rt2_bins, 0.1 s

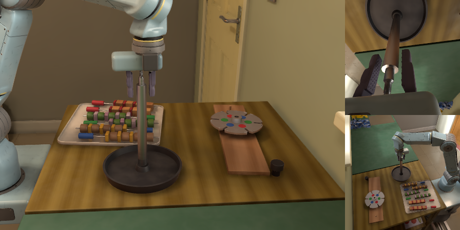R 507 -187 212, 1 0 -100, 100 6 1, 35. Base. Camera 472 -958 510, 10 90 -42, 99 -11 2

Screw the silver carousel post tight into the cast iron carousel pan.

0 127 131 128 128 128 169 132 128 128 128
